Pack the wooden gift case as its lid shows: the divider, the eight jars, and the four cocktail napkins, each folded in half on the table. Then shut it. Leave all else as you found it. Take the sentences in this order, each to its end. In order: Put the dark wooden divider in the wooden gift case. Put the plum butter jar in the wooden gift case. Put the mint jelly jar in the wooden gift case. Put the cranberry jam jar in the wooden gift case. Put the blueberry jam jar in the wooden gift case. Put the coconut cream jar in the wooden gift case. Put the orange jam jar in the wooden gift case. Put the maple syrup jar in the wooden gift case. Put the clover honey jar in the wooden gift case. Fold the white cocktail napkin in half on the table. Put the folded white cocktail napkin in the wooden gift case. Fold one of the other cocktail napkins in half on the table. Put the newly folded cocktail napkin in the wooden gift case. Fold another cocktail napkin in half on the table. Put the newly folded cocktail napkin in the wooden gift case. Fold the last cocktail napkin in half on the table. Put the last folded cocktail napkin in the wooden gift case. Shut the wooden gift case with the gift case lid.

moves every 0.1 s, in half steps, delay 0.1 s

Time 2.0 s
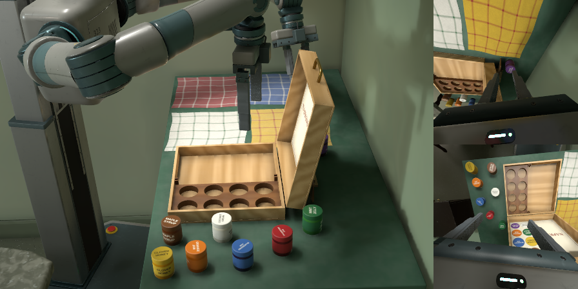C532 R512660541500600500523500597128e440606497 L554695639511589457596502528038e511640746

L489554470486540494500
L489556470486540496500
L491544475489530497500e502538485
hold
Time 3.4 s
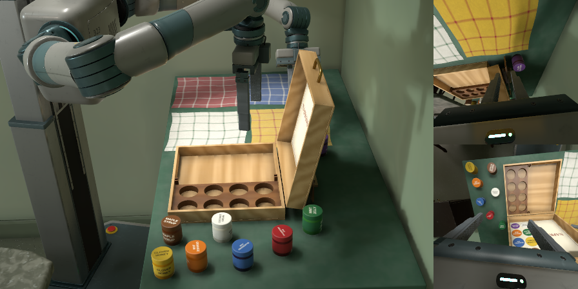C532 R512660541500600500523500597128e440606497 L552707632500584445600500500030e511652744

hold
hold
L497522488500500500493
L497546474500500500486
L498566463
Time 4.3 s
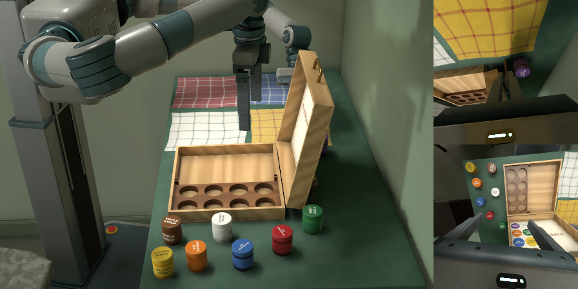C532 R512660540500600500523500597128e440606497 L552720625500584446600500499016e512658738

L497538476e506518471
L499538473
L499536475
L498524484
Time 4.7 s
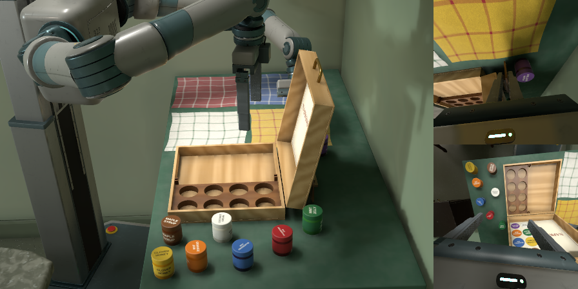C532 R512660541500600500523500597128e440607497 L552728620500584445600500499016e513662733

hold
hold
L498498501500500500484
hold
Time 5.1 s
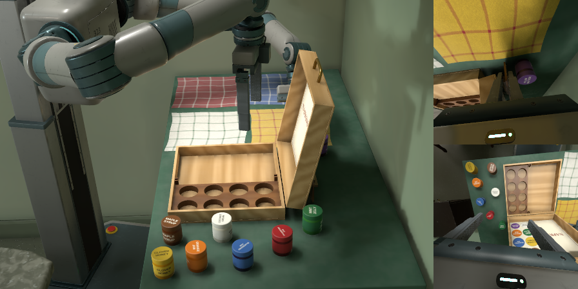C532 R512660541500600500523500597128e440607497 L552730619500584445600500500016e513664731

hold
hold
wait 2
L498486509
L500476515
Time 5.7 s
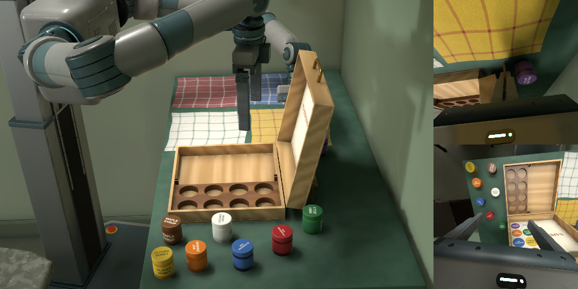C532 R512660540500600500523500597128e440607497 L552730619500584446600500500004e514664731

L499466519
L499466519
L499466519
L500468521
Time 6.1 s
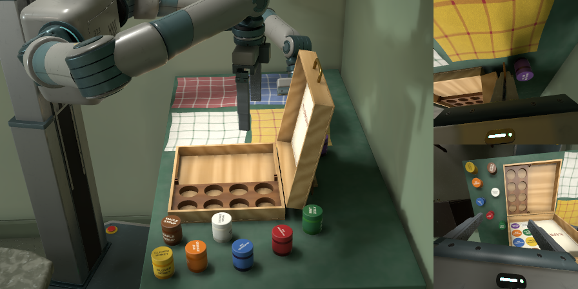C532 R512660541500600500523500597128e440607497 L552725621500584446600500499004e513661734

L500476535
L499484550
L499490563
L500492568e480492549
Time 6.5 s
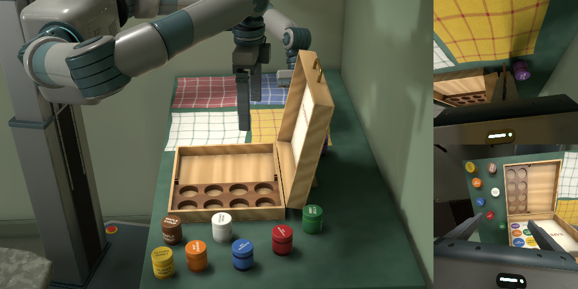C532 R512660540500600500523500597128e440607497 L552721628500584446600500499004e512659738

L500494568
L500494566
L498494567
L499494565
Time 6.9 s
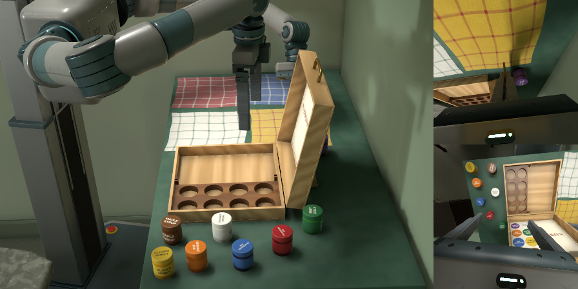C532 R512660541500600500523500597128e440606497 L553721640500584446600500499004e508658748

L498496546
hold
hold
hold
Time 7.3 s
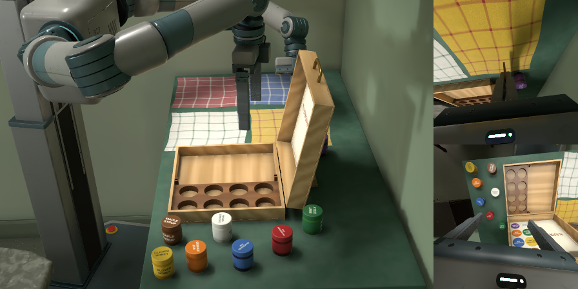C532 R512660541500600500523500597128e440606497 L553720647500584446600500499004e505658754

hold
hold
L498496538
L500496573
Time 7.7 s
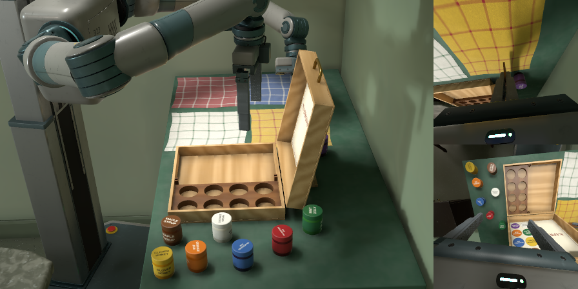C532 R512660541500600500523500597128e440606497 L553720647500584446600500499004e505658754

L499494602e461490563
L499496606
L499498502
R498498507
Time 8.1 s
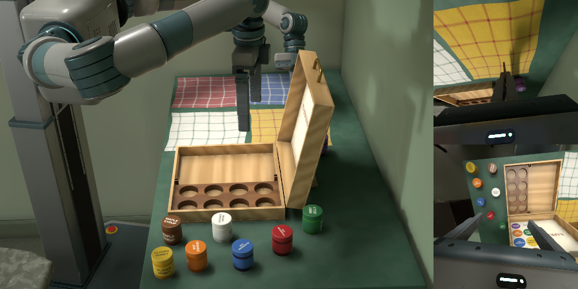C532 R512660540500600500523500597128e440606497 L553720655500584446600500499004e501657760

hold
hold
hold
R489500491500498500495 L503480489
R481506476500494500490 L509462475
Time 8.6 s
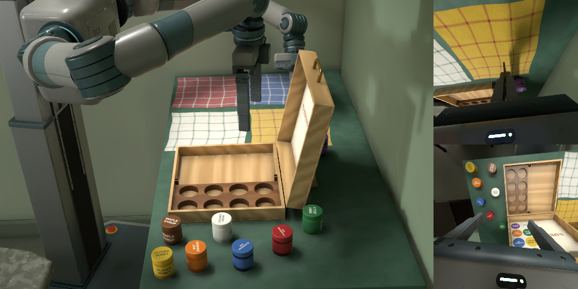C532 R512660540500600500523500597128e440606497 L553720655500584446600500499004e501657760

R473510464500492500500 L515446463
R472514458500492500496 L515444456
R471514456500494500500 L517442456
R472512458500494500495 L517440458
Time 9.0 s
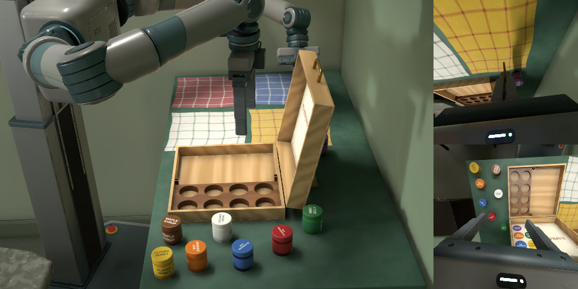C532 R509662536500600500519500598114e436609493 L555713650500584446600500500004e504655756

R470512461500492500500 L522426459498500501500
R470510461500492500495 L524414458e530458452
R472512460500492500500 L528402459
R472512460500494500495e469510484 L528398459
